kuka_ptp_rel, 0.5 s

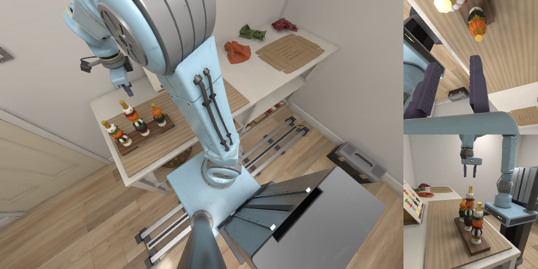R joints -44 14 -31 102 -14 78 93, 473 138 340, 0 0 -100, 97 -26 0, 38. Torso joints 553. Camera -8 147 700, 37 -27 -89, -58 -81 0

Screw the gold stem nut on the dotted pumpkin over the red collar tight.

PTP_REL {A1 6.70, A2 -5.70, A3 -6.08, A4 5.91, A5 -2.25, A6 -0.74, A7 2.27}
GRIP(50.4)
